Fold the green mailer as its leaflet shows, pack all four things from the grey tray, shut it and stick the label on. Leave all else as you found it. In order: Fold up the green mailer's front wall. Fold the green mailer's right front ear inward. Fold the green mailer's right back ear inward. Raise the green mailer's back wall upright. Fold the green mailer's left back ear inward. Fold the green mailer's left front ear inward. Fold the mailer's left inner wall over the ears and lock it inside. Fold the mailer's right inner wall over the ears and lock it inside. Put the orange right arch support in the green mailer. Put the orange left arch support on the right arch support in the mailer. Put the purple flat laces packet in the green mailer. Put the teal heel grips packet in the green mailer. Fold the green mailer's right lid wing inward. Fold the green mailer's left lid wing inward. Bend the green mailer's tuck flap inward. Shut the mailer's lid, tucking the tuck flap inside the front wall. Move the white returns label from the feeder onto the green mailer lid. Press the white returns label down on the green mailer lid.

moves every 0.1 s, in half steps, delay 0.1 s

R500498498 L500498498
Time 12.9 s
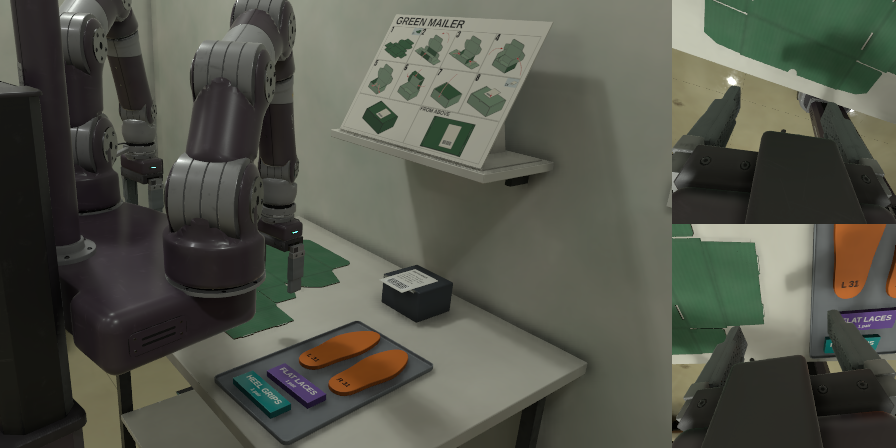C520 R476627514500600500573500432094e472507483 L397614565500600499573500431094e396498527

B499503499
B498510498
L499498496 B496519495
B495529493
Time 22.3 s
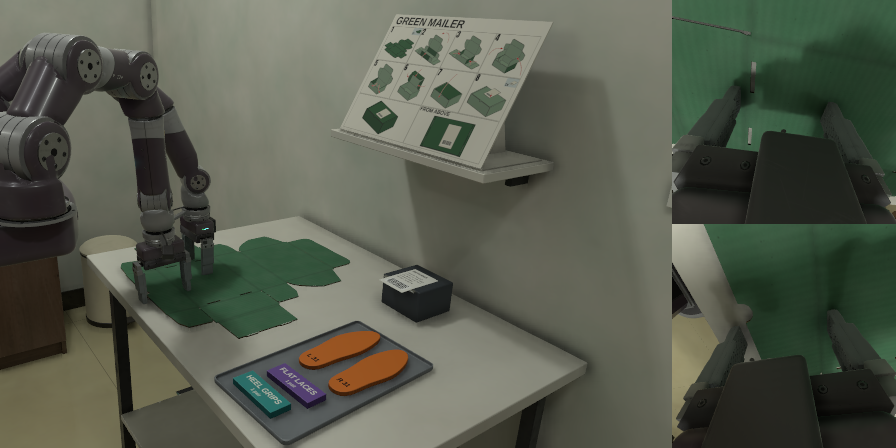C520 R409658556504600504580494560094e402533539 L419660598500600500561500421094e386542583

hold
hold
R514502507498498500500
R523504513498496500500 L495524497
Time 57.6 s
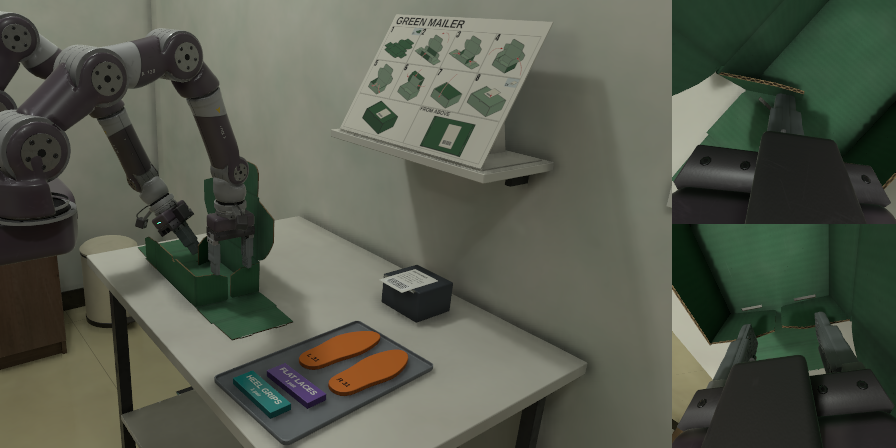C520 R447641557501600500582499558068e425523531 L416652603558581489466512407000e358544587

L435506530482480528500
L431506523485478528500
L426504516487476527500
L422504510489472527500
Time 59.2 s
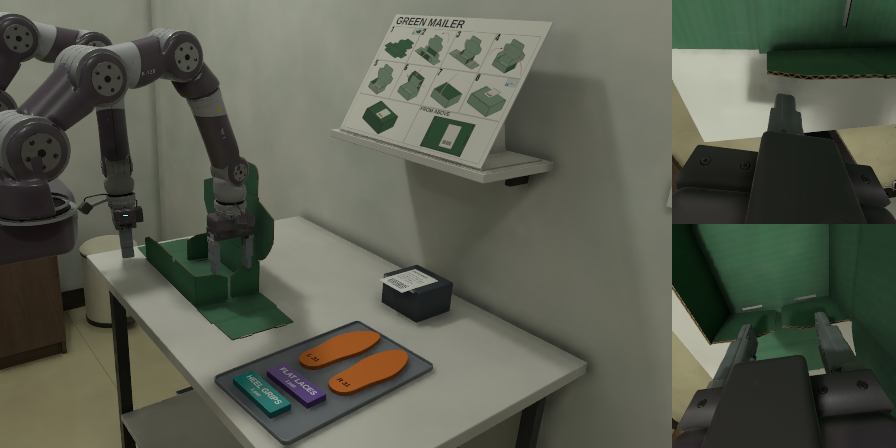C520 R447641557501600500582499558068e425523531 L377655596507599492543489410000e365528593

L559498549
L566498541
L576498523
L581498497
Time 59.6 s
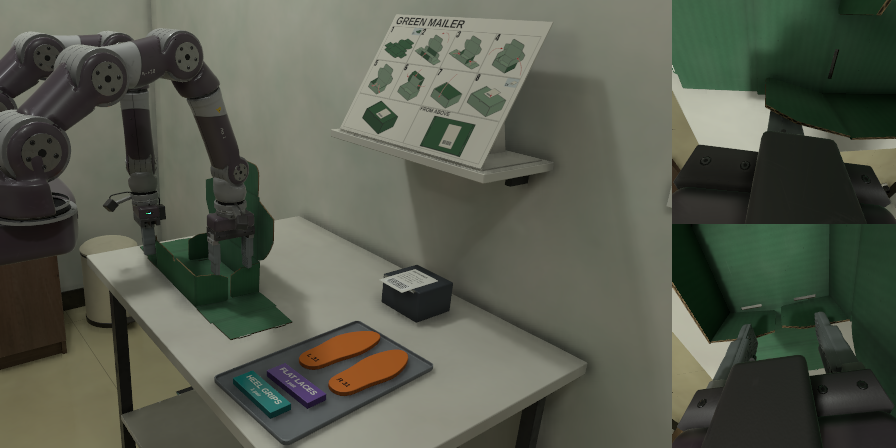C520 R447641557501600501582499558068e425523531 L389655603506599491546489412000e376528600

L577496477
L565496458
L549498441
L528498429
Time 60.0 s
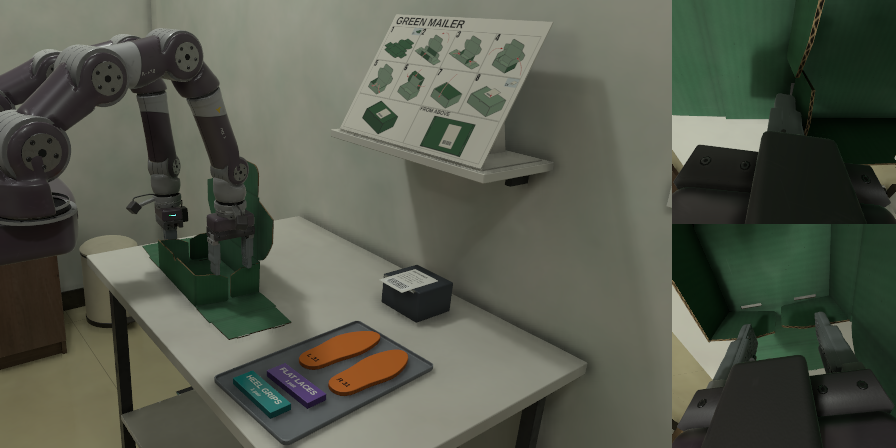C520 R447641557501600501582499558068e425523531 L403655599506599492546490412000e385529594

L508498431
L499500455
hold
L502500498
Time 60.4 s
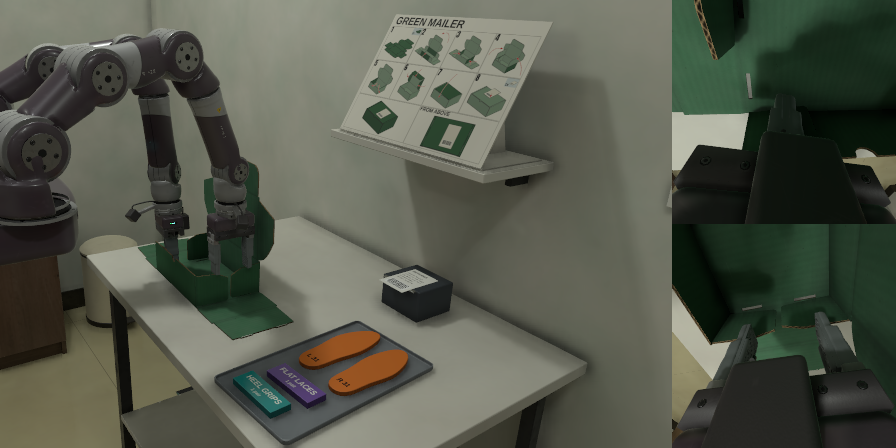C520 R447641557501600500581499558068e425523531 L406655586506599492546490412000e389529585

hold
hold
hold
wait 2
L502500502
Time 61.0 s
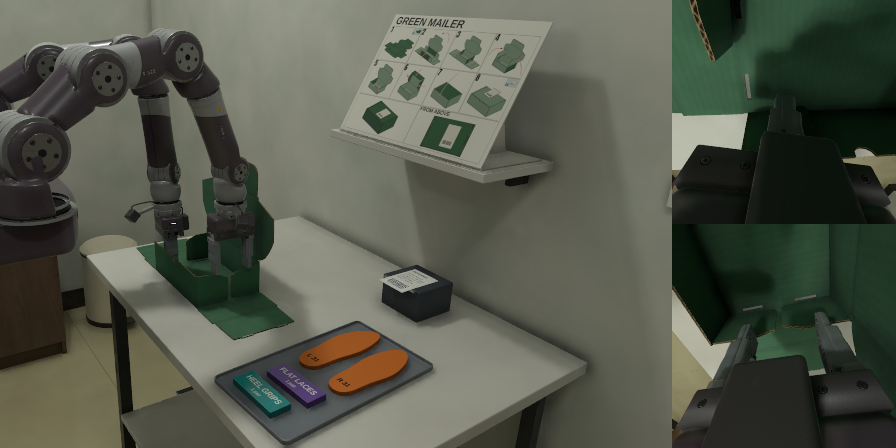C520 R447641557501600500581499558068e425523531 L406655586507599492546490412000e389529585

hold
hold
hold
L503498532
L499494564
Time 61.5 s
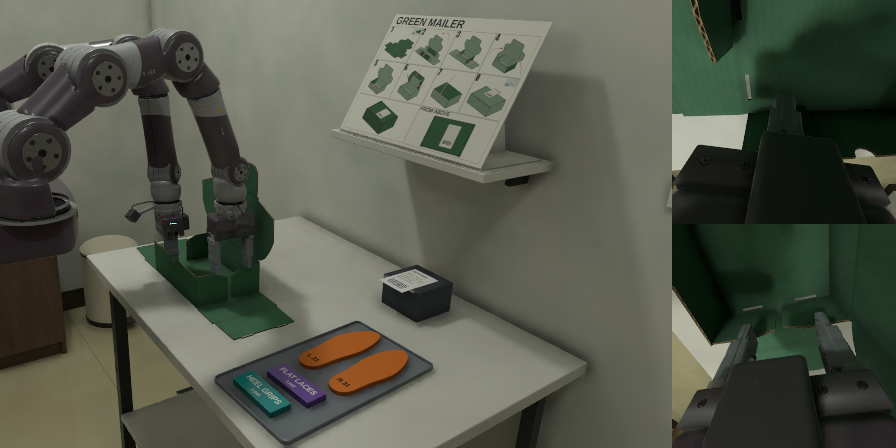C520 R447641557501600500581499558068e425523531 L406655586507599492546490412000e389529585

L478494580
L463496584500498500500
L458498589502490502500
L462502588503482503500
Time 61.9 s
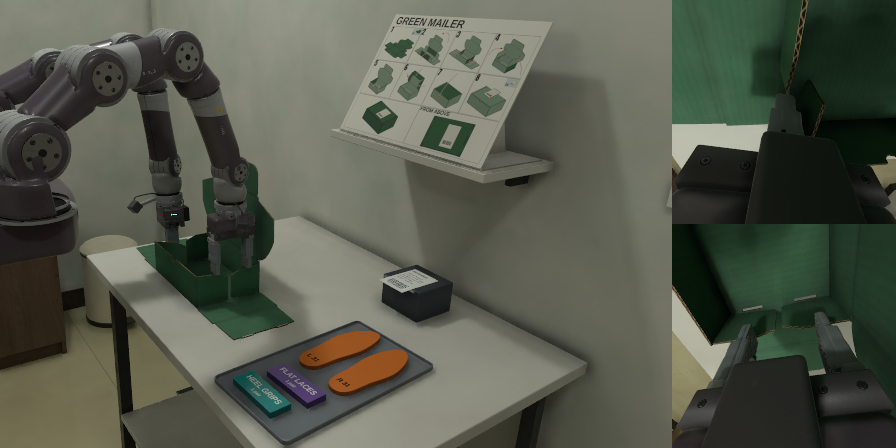C520 R447641557501600500581499558068e425523531 L403654601507599491546489412000e384528596

L466508589503482503500
L469512584503484503522
L473514573503490505500
L476518562505496505540
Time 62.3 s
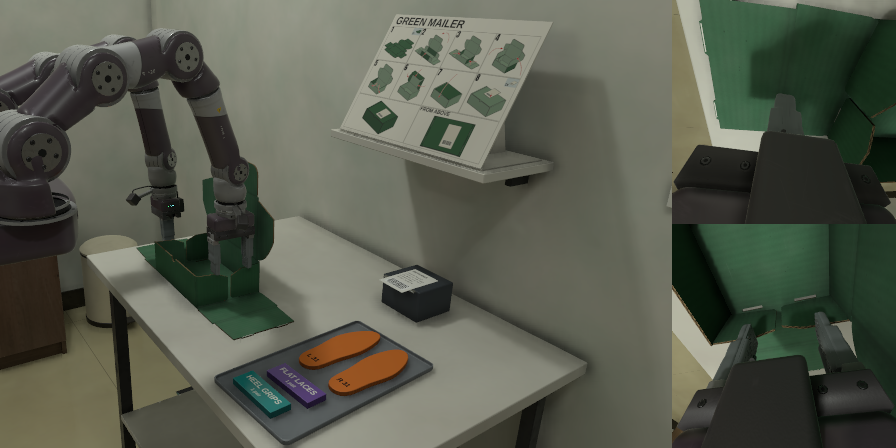C520 R447641557501600500581499558068e425523531 L395655620506600493557491418000e376531608

L483520547505500503533
L490520531504500501530
L495518515
L501514506
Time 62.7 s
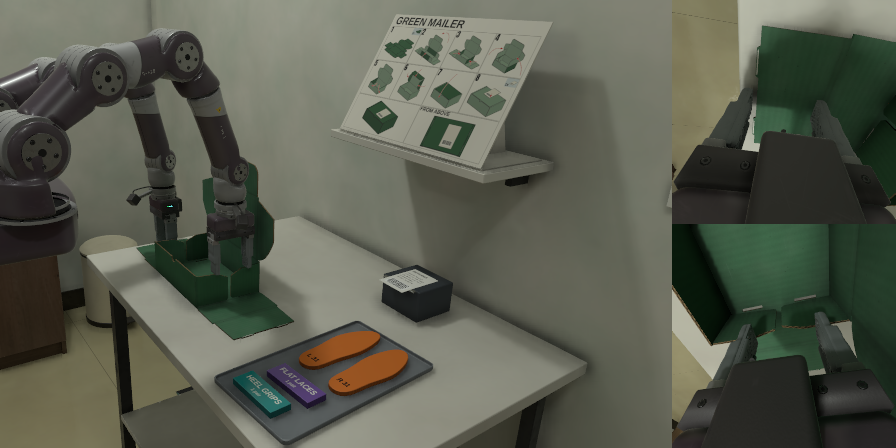C520 R447641557501600500581499558068e425523531 L391659630504600495558494419070e372536613

L502508500500500500500
hold
hold
L504502491
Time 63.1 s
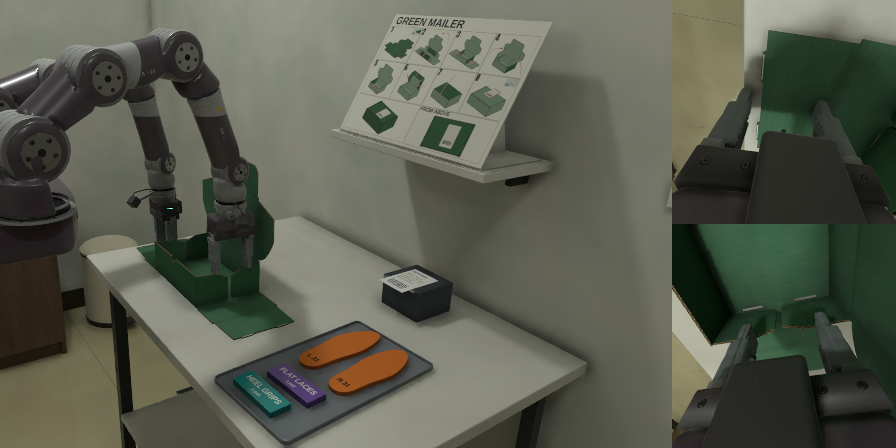C520 R447641557501600501581499558068e425523531 L391660631504600496558495419070e372537614

L508502482500498500500
L510502479
L510500481
L508500490498500498500
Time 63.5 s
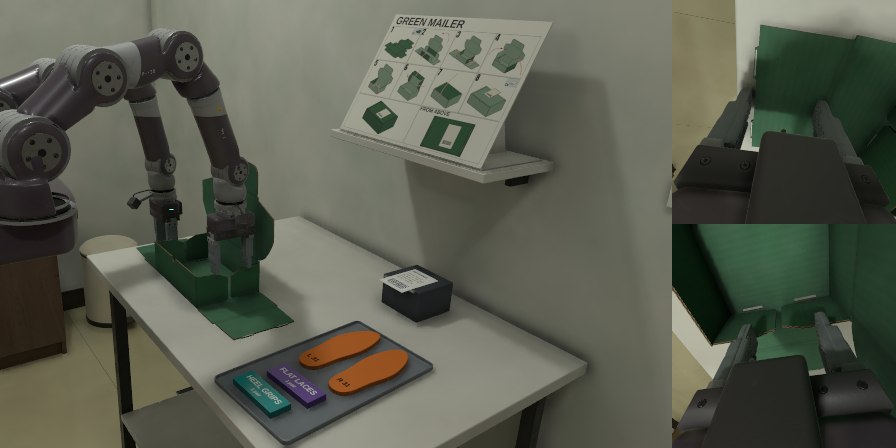C520 R447641557501600500582499558068e425523531 L391660629503600497559495419071e373537612

hold
L505498495
L507494494
L507490494
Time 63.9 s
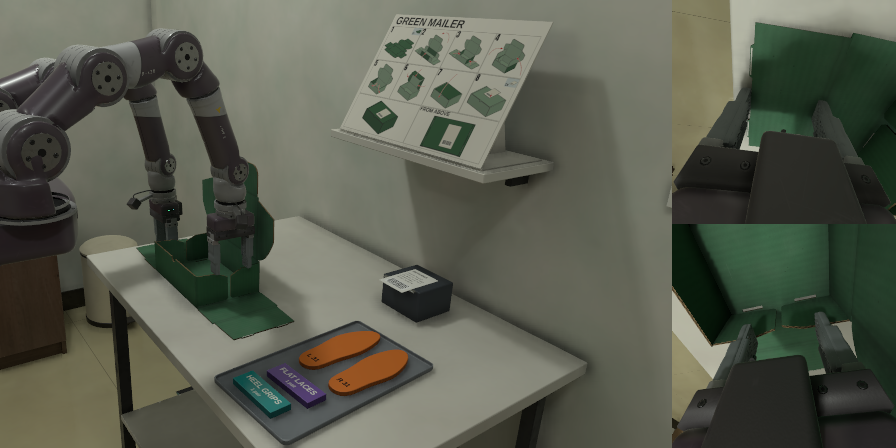C520 R447641557501600500582499558068e425523531 L391660628503600496559495419072e374537612

L507488494
L507486492
L509484492
L509484492
